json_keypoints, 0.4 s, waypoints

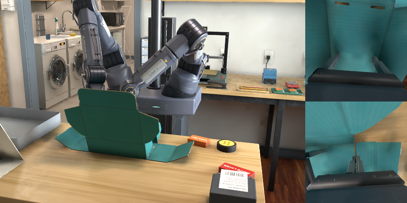R 494 -111 65, 14 0 -99, 1 -100 0, 3. L 464 26 15, 0 0 -100, -100 0 0, 103. Base. Camera 1635 426 549, -93 -25 -28, -26 97 1
{"right": {"points": [477.9, -110.8, 183.4, 494.0, -99.0, 64.5, 494.3, -122.2, 64.5]}, "left": {"points": [464.5, 26.2, 134.8, 403.1, 26.3, 14.8, 525.9, 25.8, 14.8]}, "base": [0.0, 0.0, 0.000]}

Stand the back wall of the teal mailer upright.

{"right": {"points": [467.3, -110.2, 171.5, 483.2, -97.2, 52.6, 483.7, -122.5, 52.6]}, "left": {"points": [464.8, 27.6, 126.3, 402.9, 27.0, 6.3, 526.6, 28.2, 6.3]}, "base": [0.1, 0.0, 0.000]}
